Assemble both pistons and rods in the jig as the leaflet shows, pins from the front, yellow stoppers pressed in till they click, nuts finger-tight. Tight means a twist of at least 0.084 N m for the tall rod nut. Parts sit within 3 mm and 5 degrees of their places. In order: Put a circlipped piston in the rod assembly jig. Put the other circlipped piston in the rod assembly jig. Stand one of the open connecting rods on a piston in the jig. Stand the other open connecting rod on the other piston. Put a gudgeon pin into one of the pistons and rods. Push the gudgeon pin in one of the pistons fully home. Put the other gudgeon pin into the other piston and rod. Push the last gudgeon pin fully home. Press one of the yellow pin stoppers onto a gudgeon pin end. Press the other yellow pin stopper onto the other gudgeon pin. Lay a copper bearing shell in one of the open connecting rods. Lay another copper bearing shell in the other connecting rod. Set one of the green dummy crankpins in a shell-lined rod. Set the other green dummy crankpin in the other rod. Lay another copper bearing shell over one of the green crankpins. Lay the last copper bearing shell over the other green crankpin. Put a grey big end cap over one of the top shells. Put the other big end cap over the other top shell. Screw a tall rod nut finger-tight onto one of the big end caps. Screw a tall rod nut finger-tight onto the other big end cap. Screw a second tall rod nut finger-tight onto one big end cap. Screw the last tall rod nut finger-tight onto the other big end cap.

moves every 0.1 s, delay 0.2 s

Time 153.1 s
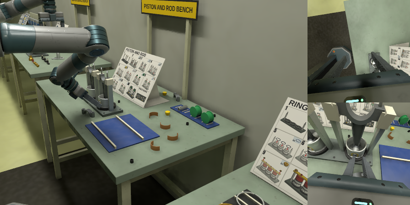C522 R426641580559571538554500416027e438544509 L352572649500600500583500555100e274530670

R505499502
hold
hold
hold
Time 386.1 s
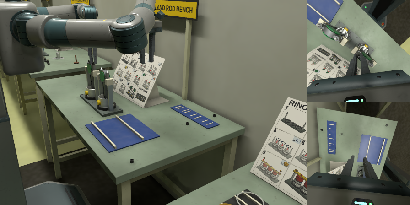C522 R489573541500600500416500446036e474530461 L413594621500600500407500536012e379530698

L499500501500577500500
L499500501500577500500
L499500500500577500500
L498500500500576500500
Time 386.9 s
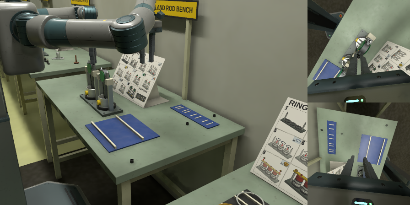C522 R489573541500600500416500446036e474530461 L413594621500600500530500595012e380533698

L498500501500512500500
hold
hold
hold
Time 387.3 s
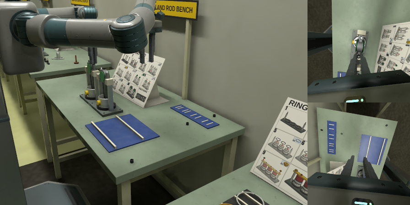C522 R489573541500600500416500446036e474530461 L413594621500600499568500574012e380534699

hold
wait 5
L499500500500500500515
L499500500500500500509
hold
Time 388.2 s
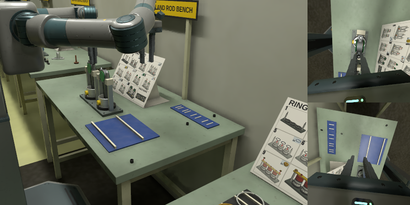C522 R489573541500600500416500446036e474530461 L413594621500600499568500573012e380534699

hold
L498499500500494500500
L498499500500474500500
L498499501500452500500
L498499501500435500500
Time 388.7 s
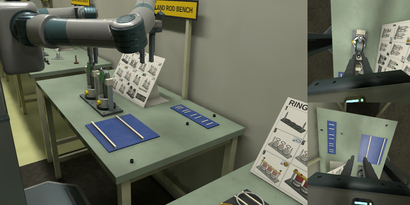C522 R489573541500600500416500446036e474530461 L413594621500600499566501575021e380534698

L498499501500426500500
L498499500500423500500
L498500500500422500500
L499500500500421500500e499493501
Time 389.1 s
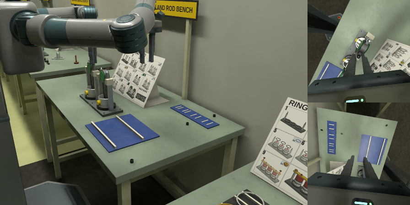C522 R489573541500600500416500446036e474530461 L413594621500600499508501600021e379533699

L499500500500421500500
L499499500500421500500
L498499500500421500500
L498499500500421500500
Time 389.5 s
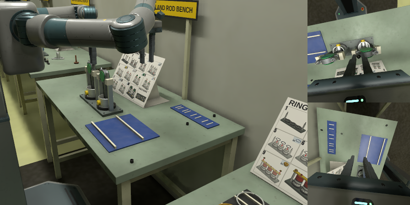C522 R489573541500600500416500446036e474530461 L413594621500600500440500580021e379531699

L498499500500421500500
L499499500500421501500
L499499500500421501500e500494500
L499499501500421500500
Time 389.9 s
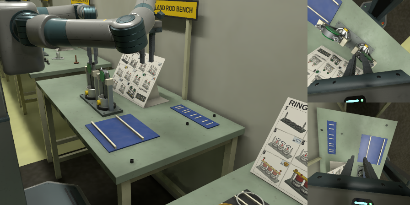C522 R489573541500600500416500446036e474530461 L413594621500600500400500499021e379529698

L499499501500421500500
L498499501500421500500
L498500500499421500500
L498500500500421500500e500492499
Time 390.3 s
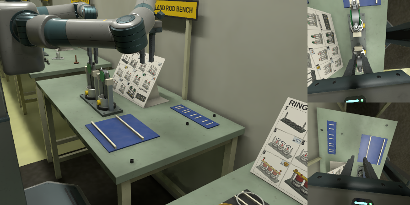C522 R489573541500600500416500446036e474530461 L413594621500600500426500433021e379527698

L498499500500422500500
L498499500500422500500
L498499500500421500500
L498499500499421500500
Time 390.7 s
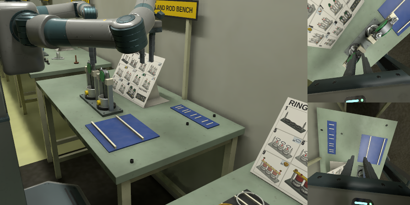C522 R489572541500600500416500446036e474530461 L413594621500600500500500400021e379525698

L499499501499421500500
L499499501499424500500e497492501
L499499501500442500500
L498499500500464500500
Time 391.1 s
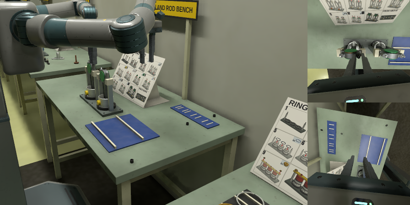C522 R489573541500600500416500446036e474530461 L413594621500600500574500432021e379523698

hold
hold
hold
hold
